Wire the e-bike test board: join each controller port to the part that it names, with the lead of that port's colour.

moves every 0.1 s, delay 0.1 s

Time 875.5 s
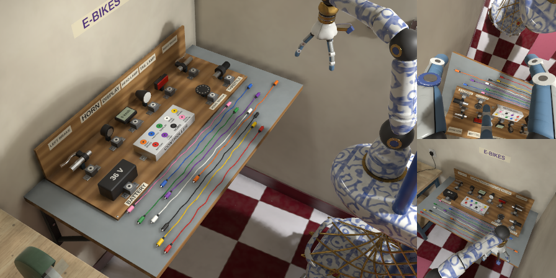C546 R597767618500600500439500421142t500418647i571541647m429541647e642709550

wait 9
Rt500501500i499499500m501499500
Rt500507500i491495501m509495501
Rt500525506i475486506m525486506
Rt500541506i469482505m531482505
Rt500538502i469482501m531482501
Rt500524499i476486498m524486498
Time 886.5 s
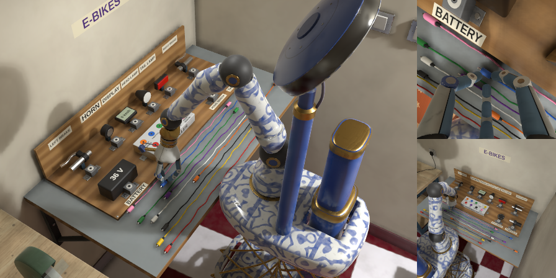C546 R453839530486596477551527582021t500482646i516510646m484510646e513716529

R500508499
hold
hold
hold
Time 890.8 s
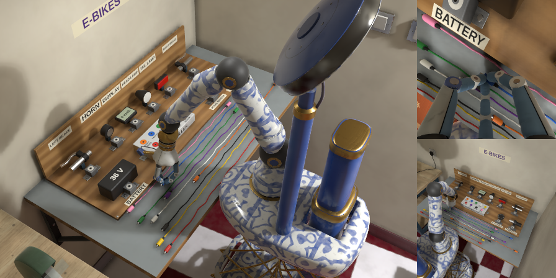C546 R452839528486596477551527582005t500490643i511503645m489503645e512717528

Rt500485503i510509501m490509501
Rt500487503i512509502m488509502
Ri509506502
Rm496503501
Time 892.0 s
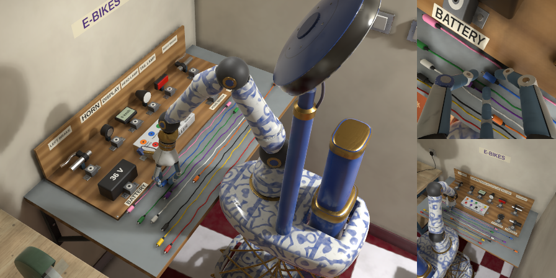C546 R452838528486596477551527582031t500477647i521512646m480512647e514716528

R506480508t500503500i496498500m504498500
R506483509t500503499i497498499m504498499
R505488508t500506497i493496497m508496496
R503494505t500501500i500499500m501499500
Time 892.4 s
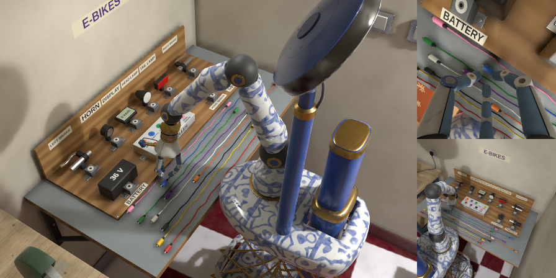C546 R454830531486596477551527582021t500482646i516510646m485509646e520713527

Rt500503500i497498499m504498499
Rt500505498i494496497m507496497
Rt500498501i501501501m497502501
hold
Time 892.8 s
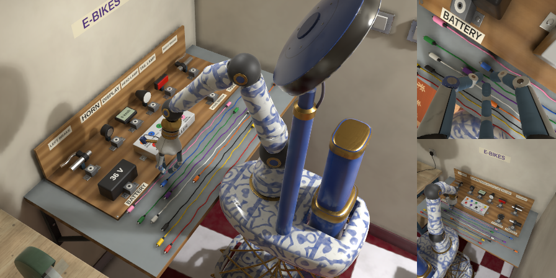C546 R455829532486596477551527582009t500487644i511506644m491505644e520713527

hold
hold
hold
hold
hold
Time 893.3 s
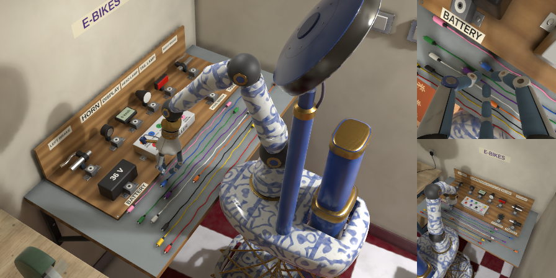C546 R455829532486596477551527582020t500482647i515509646m484509646e520713527

R498506498
R497513496500501500500
R496517496500502500500
R497518497500503500500
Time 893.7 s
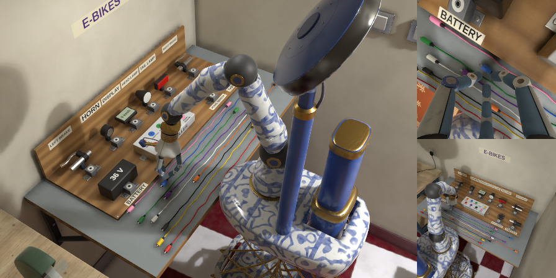C546 R453834531486596478553527581020t500482647i515509646m484509646e516714528

R499516498
R500513499500502501500
R500510500
R500508500
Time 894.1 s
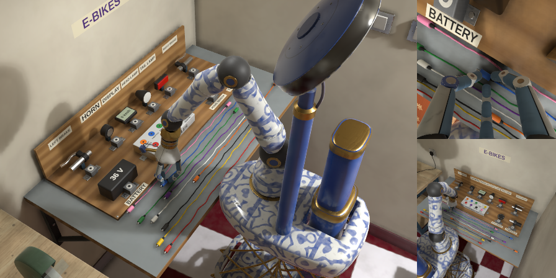C546 R453840530485596478555527579020t500482647i515509646m484509646e512716529

hold
hold
R501502500
R501503499
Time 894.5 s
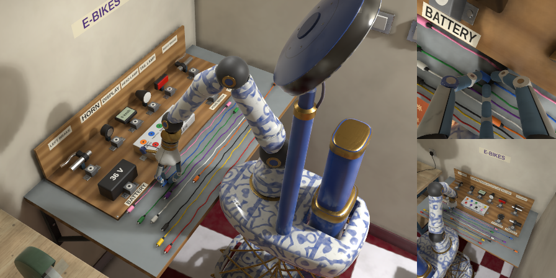C546 R453841530484596478555527579020t500482646i515509646m484509646e512717529

R500503498
R498503497
R497503496t500498501
R497503496
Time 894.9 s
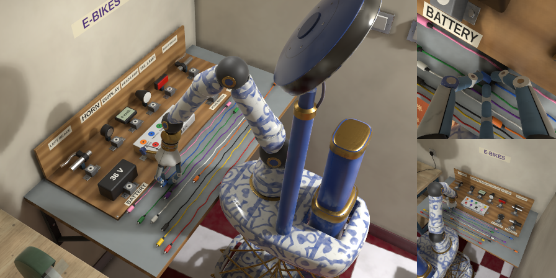C546 R453841529484596478555527579018t500485645i515509646m484509646e511717529

R498503497t500496502
Rt500495502
Rt500496502
Rt500497502
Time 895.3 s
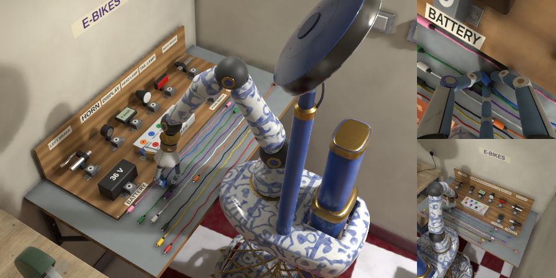C546 R452842528484596478555527579022t500480647i515509646m484509646e511717529

hold
Rt500501500
Rt500502499
R499501500t500503499m500500501
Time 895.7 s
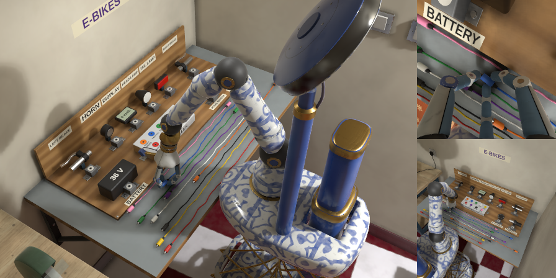C546 R452842528485596478555527579022t500479648i515509646m484509646e511717529

R499502500
Rt500502499i501500501
Rt500502499m499501501
hold
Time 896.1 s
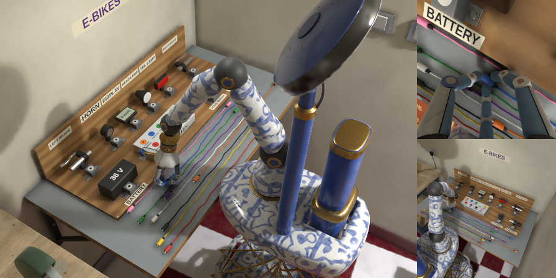C546 R452842528485596478555527579020t500481647i515509646m485508646e511717529

hold
hold
Rt500505500i497498501m504499501
hold
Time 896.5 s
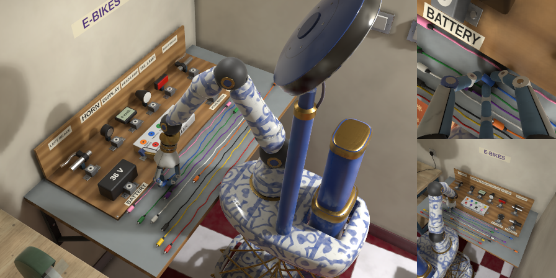C546 R452842528485596478555527579018t500482647i514508647m485508646e511717529

Rt500499500i496497500m504498500
Rt500502499i498499499m502499499
Rt500506497i494497496m506497496
Rt500511495i490495494m511495494
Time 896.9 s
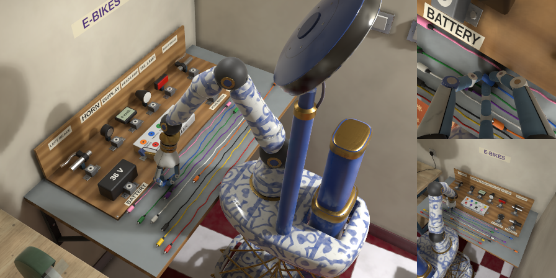C546 R452842528485596478555527579015t500483647i513507647m487507646e511717529

Rt500512495i488493493m513494493
Rm512494494
Rt500510496
hold
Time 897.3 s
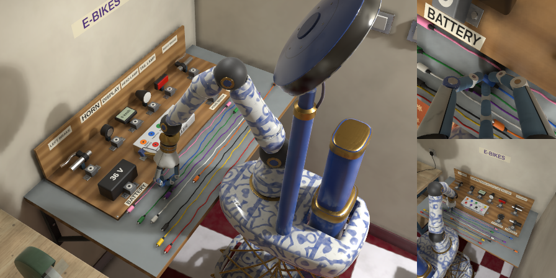C546 R452842528484596478555527579011t500485646i512506646m488505645e511717529

hold
Ri489495494m511497495
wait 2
R501500501
R501498501
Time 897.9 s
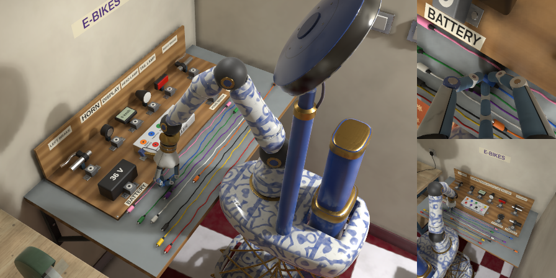C546 R452842528484596478555527579007t500488645i511503645m489503645e511717529

R500498500t500506498i491499497m509500497
R500496500i489498495m511499495
R500496500t500503498i489496494m510496494
Ri489496494m510496494
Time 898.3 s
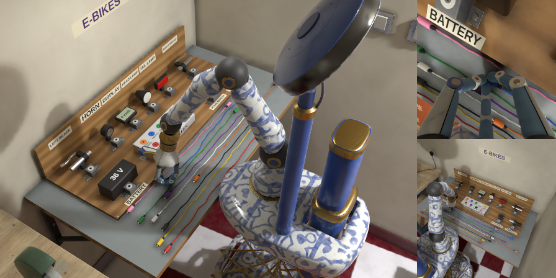C546 R452840528485596478555527579005t500492644i511504645m489504645e512717528

hold
Rt500502499
hold
Rt500499500i491498496m508498496
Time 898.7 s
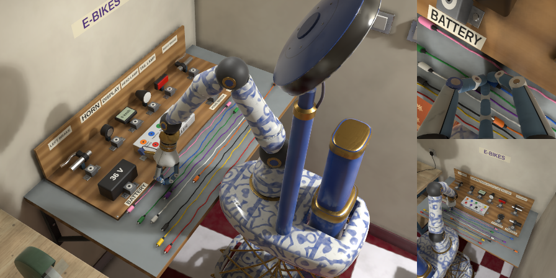C546 R452840528485596478555527579004t500493643i511503645m489503645e512717528

Rt500492502i499503499m500503499
Rt500485503i508508501m492508501
Rt500484504i511509502m489509502
Rt500489502i511507502m489507502
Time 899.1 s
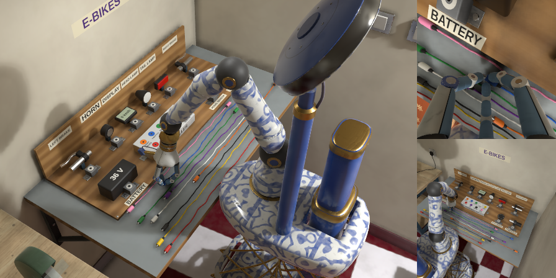C546 R452840528485596478555527579023t500479646i516509646m483509646e512717528

Rt500495501m494504501
hold
hold
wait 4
R501493501t500506500i495497500m505497500
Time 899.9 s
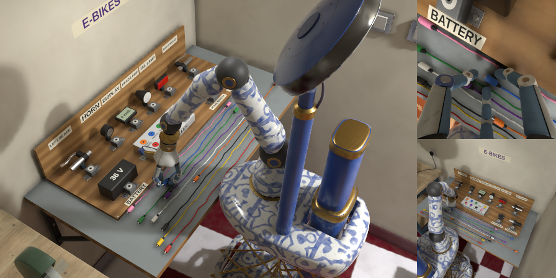C546 R452840528485596478555527579036t500474647i523513647m477513647e512717528

R502486502
R504480506t500506500i495497500m505497500
R506477509t500503499i497498499m503498499
R506480510t500506498i493496497m507496497
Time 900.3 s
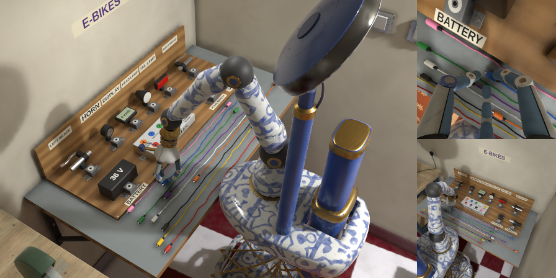C546 R453834530484596478555527579024t500481647i518510647m482510647e518714527

R505487508t500501500i498499500m501499500
R502494504i500500501m500500501
Rt500498501
R500499500
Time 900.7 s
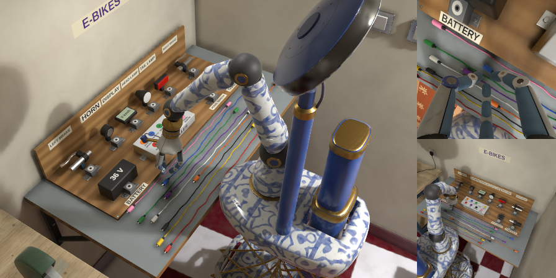C546 R455829532485596478555527579019t500482646i515509646m485509646e521713527

hold
R500501500
R500507499
R499513498
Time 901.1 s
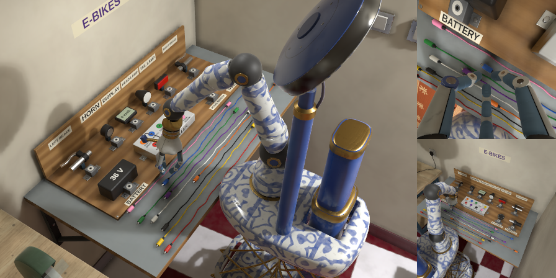C546 R455830532485596478555527579020t500482647i516509647m484509647e520713527

R499518497
R500520498500501500500
R500517499
R500513499
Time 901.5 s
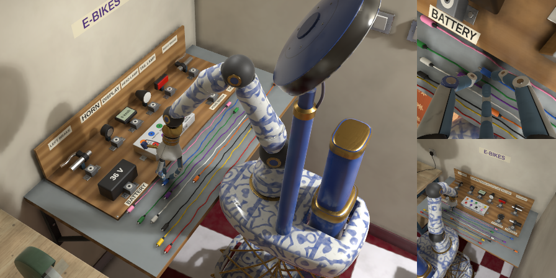C546 R454838531485596478555527579020t500482647i516509647m484509647e515715529

R500510500
R500508500
R500504500
hold
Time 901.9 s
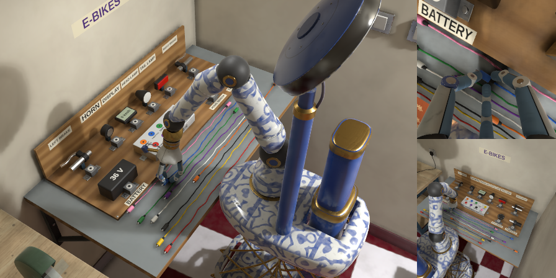C546 R454841531484596478555527579020t500482646i516509647m484509647e513716530

hold
hold
hold
R501502500t500499500
R501503499
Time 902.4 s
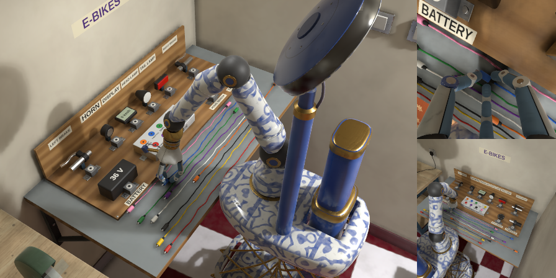C546 R454841531484596478555527579020t500482646i516509647m484509647e513716530

R499503498
R498503496
R498503496
R498503496t500497502
